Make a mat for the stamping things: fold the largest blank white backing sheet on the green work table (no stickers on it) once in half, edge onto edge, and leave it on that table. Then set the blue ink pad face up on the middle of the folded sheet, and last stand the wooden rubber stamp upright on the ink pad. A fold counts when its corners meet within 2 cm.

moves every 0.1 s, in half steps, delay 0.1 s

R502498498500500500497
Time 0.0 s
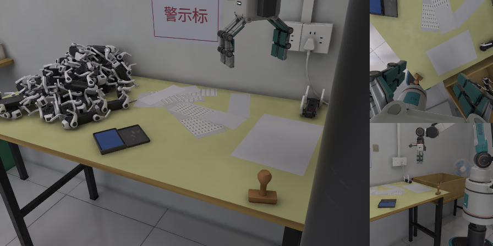C529 R538557425500600500595500532120e558442320

R506508502500496500500
R516524507500488500490
R529546516500480500500
R537564524500472500491
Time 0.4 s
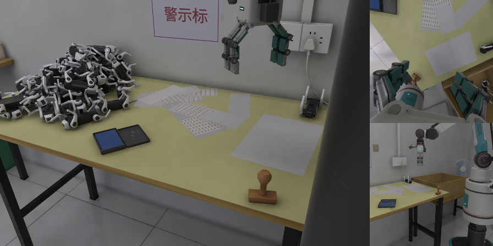C529 R540561426500600500592500538110e558443322

R544576528500466500500
R548580528500462500491
R548580528500462500500
R548578528500464500496
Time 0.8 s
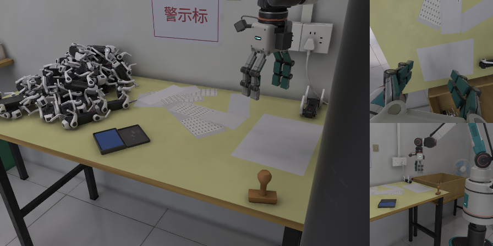C529 R550579433500600500579500561095e558447337

R543572526502468500500
R539562524502472498500
R535556520500476498500
R533554520500480500500
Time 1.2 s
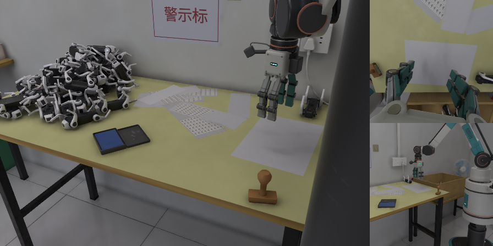C529 R559595439500600500562500578092e561455352

R531548518500482500500
R527540515500484500500
R517524509500490500500
hold
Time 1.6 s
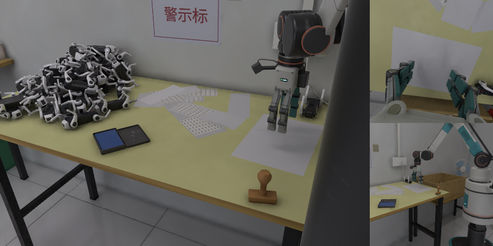C529 R565605443499600500551501586092e564462362

R500498498
hold
R500498498502500498497
hold
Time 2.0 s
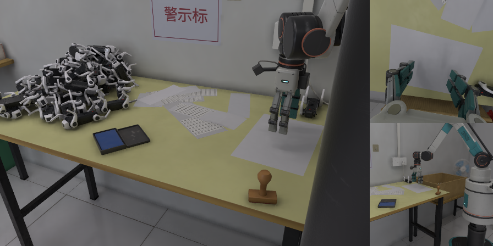C529 R566606443500600500551500586092e564463363

R498496498500500500500
hold
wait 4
R500496498
R500494496
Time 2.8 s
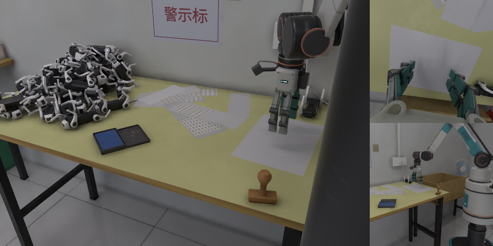C529 R565606443500600500551500586089e564463363

hold
hold
R500502500
R502516498
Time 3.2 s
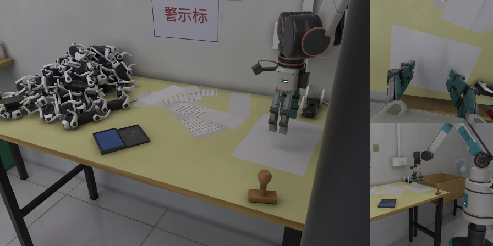C529 R565606443500600500551500586089e564463363

R502532498
R502542498
R500542498
R500534496
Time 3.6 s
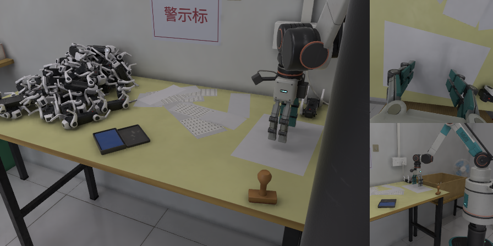C529 R566614443500600500551500586089e564466367

R500524496
R500516498
R500512498
hold
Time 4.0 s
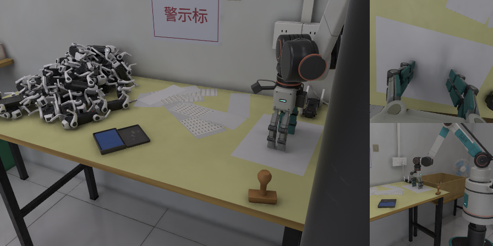C529 R566619442500600500551500586090e564470371

R500506500
hold
hold
hold
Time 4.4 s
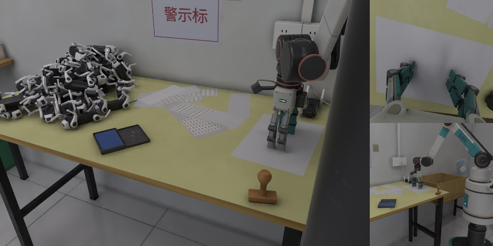C529 R566619442500600500551500586090e564471372

R500504498500500500494
hold
R502504498
hold
R502504498500500500490
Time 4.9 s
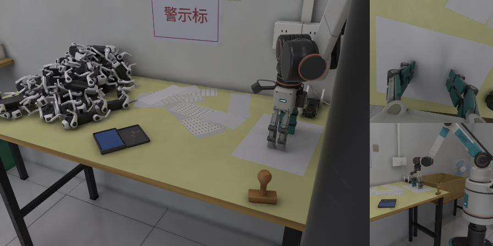C529 R566618442500600500551500586087e564470372

R502504498500500500490
R502508498500500500503
hold
R502508498
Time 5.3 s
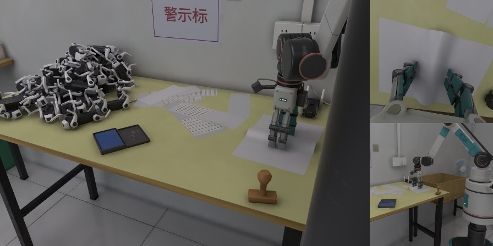C529 R566618442500600500551500586079e564470371

hold
R502504498500500500492
hold
R504504498
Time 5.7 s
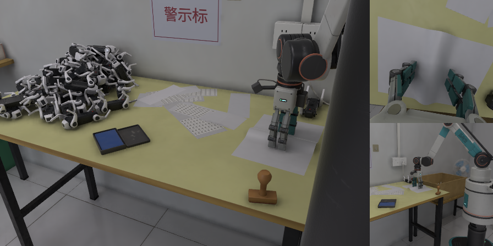C529 R566618442500600500551500586085e564470371

R504506496500500500494
R504506496
hold
R502506498
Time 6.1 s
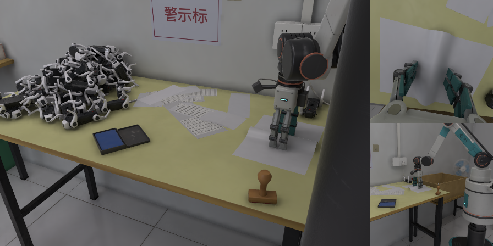C529 R566618442500600500551500586077e564470371

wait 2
R504506498500500500495
R504504498500500500490
R504504496500500500490
hold
R504506498500500500495
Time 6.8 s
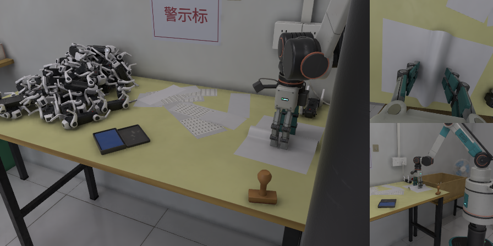C529 R567617442500600500551500586068e564470371

R504504498500500500490
hold
R502506498500500500494
R504506496
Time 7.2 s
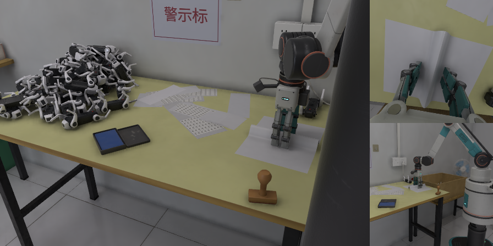C529 R567617442500600500550500586057e565469370

R504506496500502500493
hold
R504506498500500500493
hold
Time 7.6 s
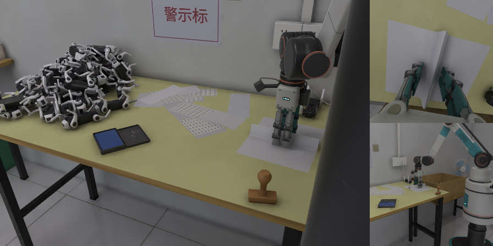C529 R567617441500600500551500586047e565469370

R504506498500500500494
hold
R504504498500500500490
R504496498500500500490
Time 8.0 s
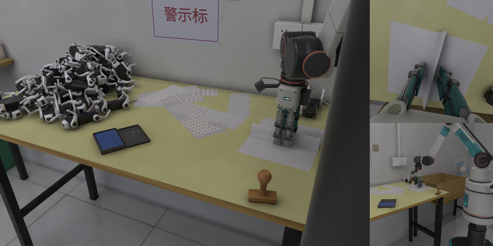C529 R568617441500600500551500586035e565469370

R502488498500500500492
R500484496
R500482496500500500490
R500480498500500500490
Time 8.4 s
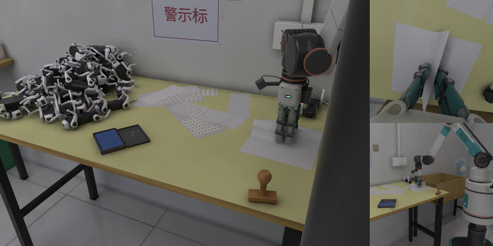C529 R568615441500600500551500586019e565468369

R500478500500500500493
R500474498
R500468498502500500495
R500456498
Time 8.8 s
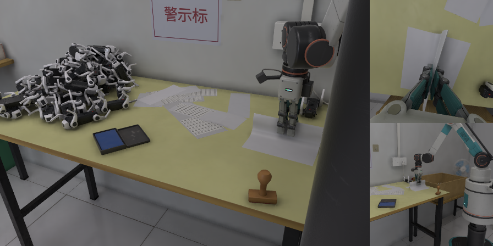C529 R568610441500600500551500586002e565465366

R500446498
R500436498
R500434498500502498500
R498444498502506496500
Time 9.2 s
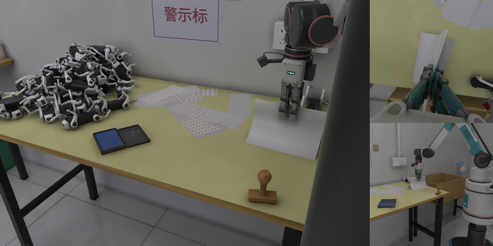C529 R568598441500600500551500586002e565459358

R496460498508510492500
R496478498515518483500
R498492498521526475500
R498500498524530471500
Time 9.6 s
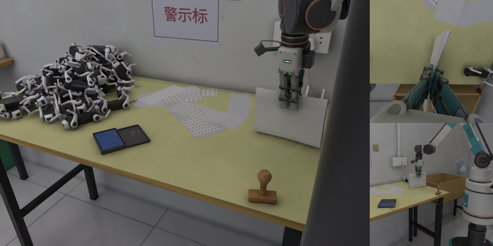C529 R567591441510599507559488580002e562454350

R498502498524530471500
R496504498524530471500
R496506498525532473500
R496506496523532473500
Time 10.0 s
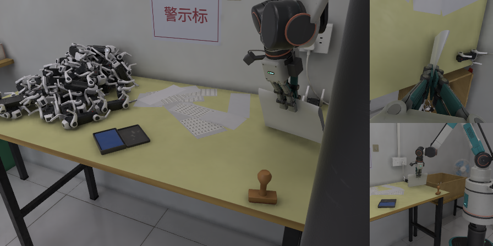C529 R567592441535592520570461560002e556454350

R498504496522530471500
R498504496523528473500
R498504496521528475500
R498502498515522481500
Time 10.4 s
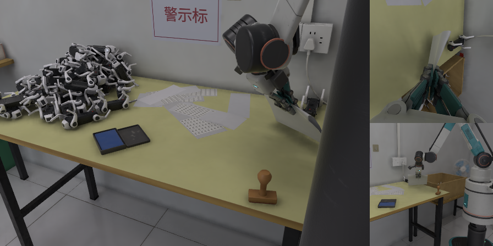C529 R566594440557578525570438535002e548458355

R498502498509516487500
R500500496506508494500
R502498498
hold
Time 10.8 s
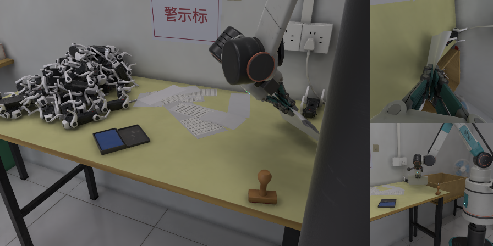C529 R566594440566571524567430523002e544462360

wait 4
R502498500
hold
R502498498
hold
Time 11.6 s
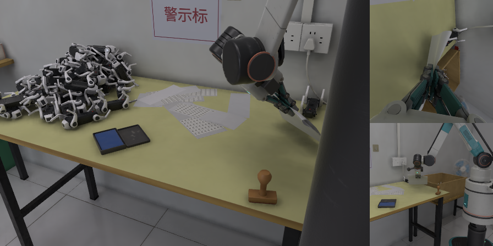C529 R566594440566571524567430524002e544463360

hold
R492510496500500498500
R482522493
R473532489500500498500
R471538488500500498500
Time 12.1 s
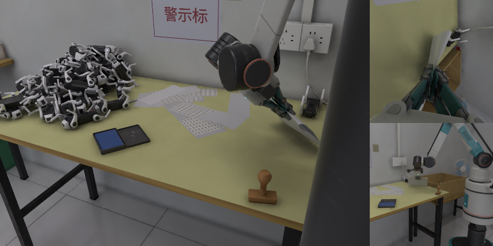C529 R563598440567571524566429524002e542465362

R473538489502500498500
R475538489
R479536489
R481534491
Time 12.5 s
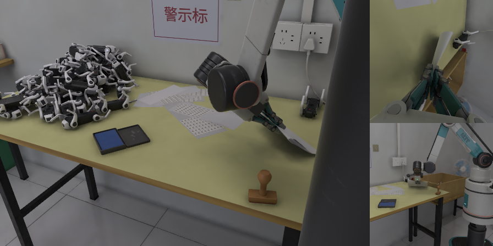C529 R557607437568569525565428523002e536471368

R486532493
R488526495
R494512496
R498502498
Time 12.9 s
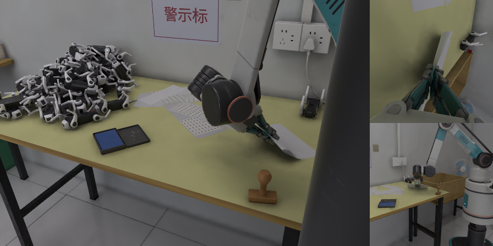C529 R554614436568569524565428523002e532477372

hold
hold
R498490498500500500521
R492482494500500500540
R490478495498500504500
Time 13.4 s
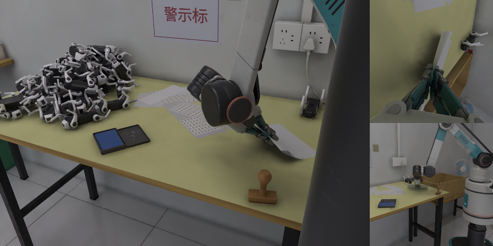C529 R554613436568570524566428523002e531477371

R490480495497500510540
R490478495495500516539
R488476495491500524522
R490478495486500537500
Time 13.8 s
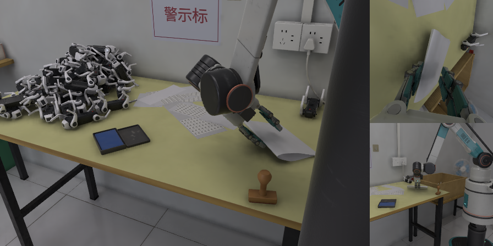C529 R551609435563575522570433525058e534471367

R494478494484500547500
R492478496483500553500
R482480499485504551508
R452486505492518538500
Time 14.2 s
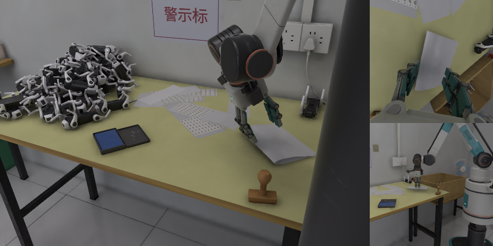C529 R548605434535593512587463531068e545461358

R422490508497532524507
R402496509501540512500
R398500509502544508506
R396502512504544506500
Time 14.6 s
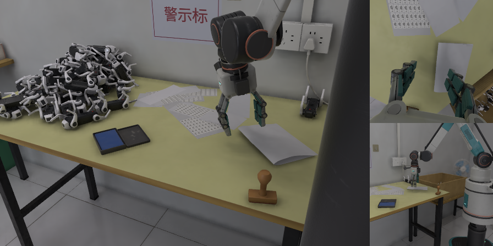C529 R533603436517598504598482512082e544460357

R396500512502544506506
R396500510502542508500
R398502511504542508506
R398502511504544508500
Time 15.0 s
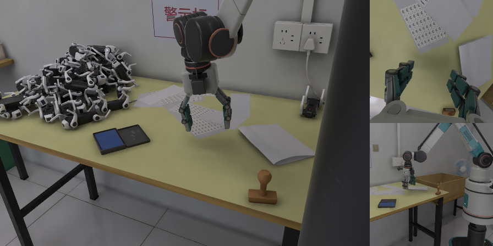C529 R510603438514599501597486479093e535465360

R396502512502544508507
R396500512502542508500
R396500512502542508507
R398502511504542508500
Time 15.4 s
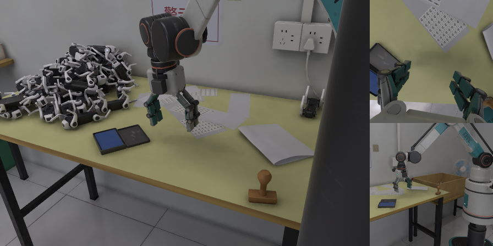C529 R487604441509600499585491448105e526471362

R398502511504544508507
R398504511503546510500
R400506511503546510504
R414512511504536508500
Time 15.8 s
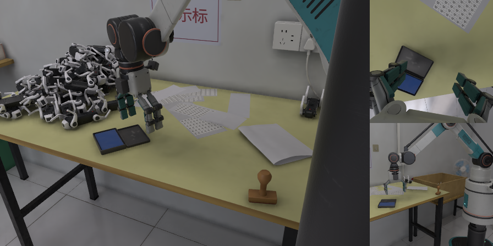C529 R464605444504600499563496422118e517478364

R430516510504526504500
R448520507502516504500
R464522504
R486514503500502502500
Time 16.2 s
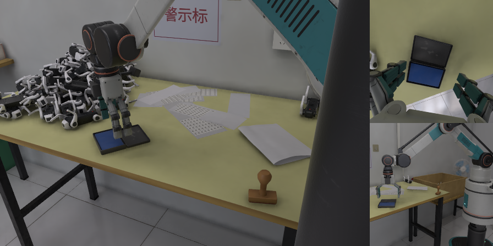C529 R447609446501600500544499410120e509486366

R498502500
hold
hold
hold
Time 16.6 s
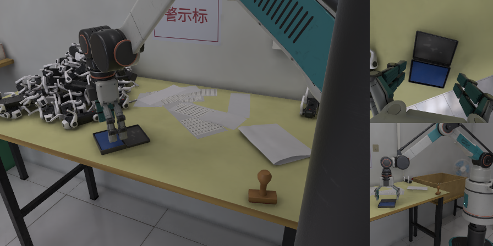C529 R445611446501600500543500410120e508488367

R502510502
R502522502
R502526502
R504522502
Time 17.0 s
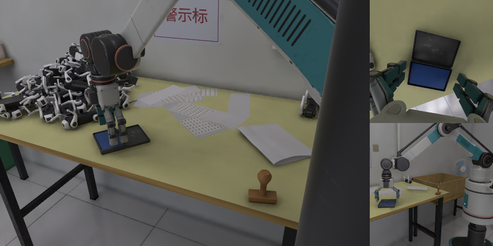C529 R445615446500600500544500410120e507490368

R504520500
R502518498500500500484
hold
R502498500
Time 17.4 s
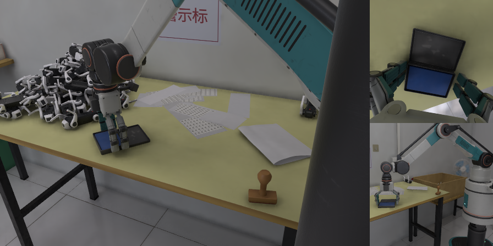C529 R445620447500600500544500410115e506493369

hold
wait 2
R502496500500500502490
R502492498
R508478498500496500500
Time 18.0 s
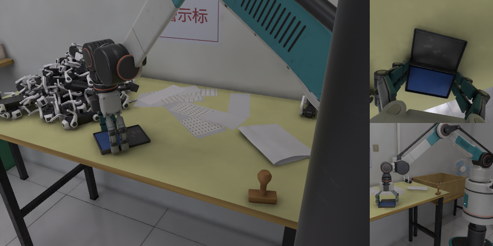C529 R445620447500600500544500410110e506493369

R518462497500490500500
R542448496500482500500
R564442493500474500500
R576454490500468500500
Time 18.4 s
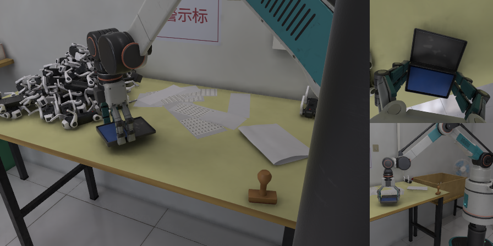C529 R451611446500600500553500415110e509487367

R580472490500466500500
R588486491500466500500
R598492489500466498500
R603494486500466498500
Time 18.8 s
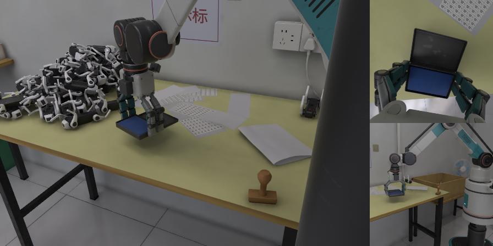C529 R469606444499600500573501432110e519476364

R603496486500466498500
R606496488500466500500
R606496488500466500500
R606498488500466498500
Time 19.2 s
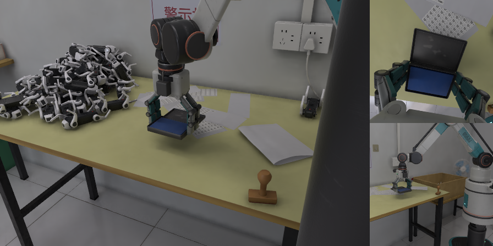C529 R492606441499600500589501454110e529469363

R604498488500466498500
R604496488500464498500
R605496486500464498500
R605498486500466498500
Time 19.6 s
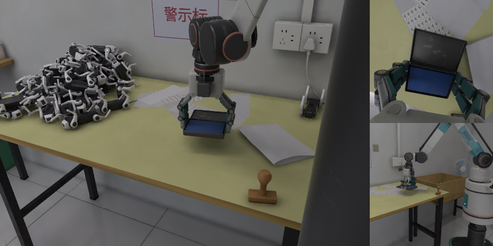C529 R515606439499600501598501479110e540465362

R604498488500466498500
R604496488500466498500
R604496488500466498500
R600498489500466498500
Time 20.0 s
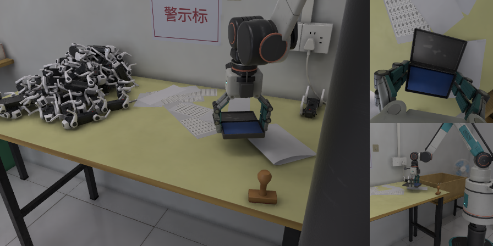C529 R538606436500600501600500506110e550462360

R594500489500466498500
R580500490500470498500
R566502492500476498500
R552508493500486498500
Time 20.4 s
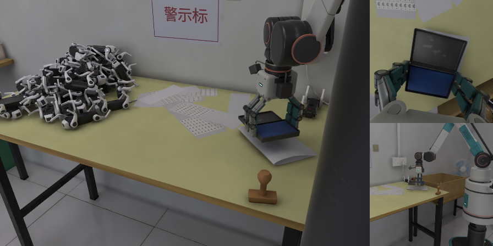C529 R557607434500600500595500530110e559460360

R540512494
R522506497
hold
hold
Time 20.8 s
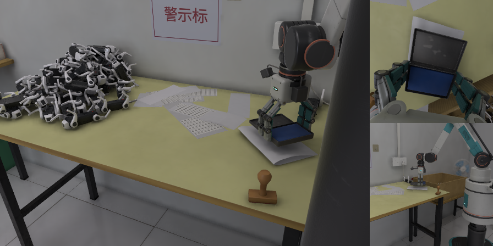C529 R564609434500600500594500534110e563461361

hold
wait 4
R498496498
hold
hold
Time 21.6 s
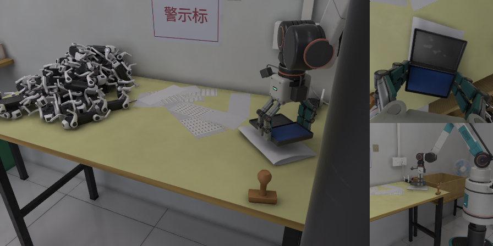C529 R564609434500600500594499533110e563461361

hold
R500516498
R500534498
R500538498
R500530498
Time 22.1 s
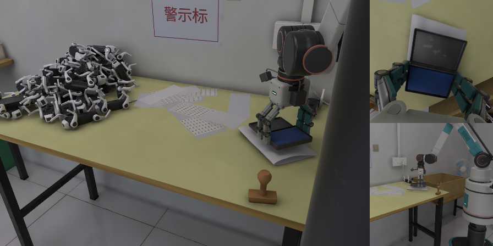C529 R563613433500600501594499533110e563464364

R500524498
R500518498500500500510
hold
hold
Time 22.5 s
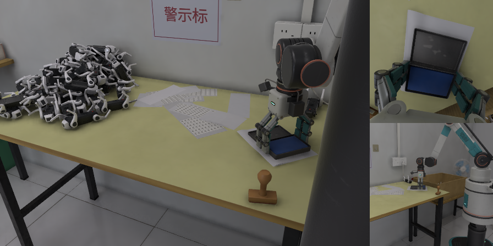C529 R563619433500600500594499533110e563468369

hold
R500498498
hold
hold
